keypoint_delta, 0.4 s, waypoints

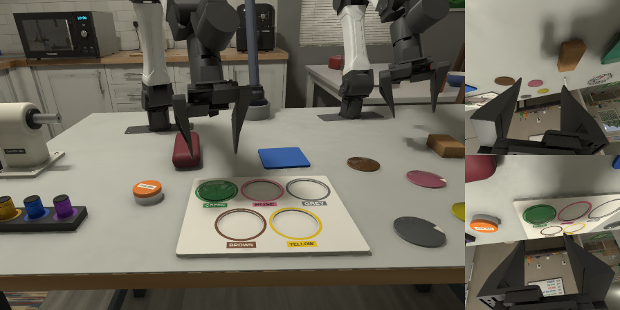R -39 205 479, 12 78 -61, 98 0 19, 75. L 411 193 654, 2 84 -54, 90 -25 -35, 75. Camera 1102, -1 41 91, 100 3 0

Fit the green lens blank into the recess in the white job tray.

R496479515500500501500501501 L500500500
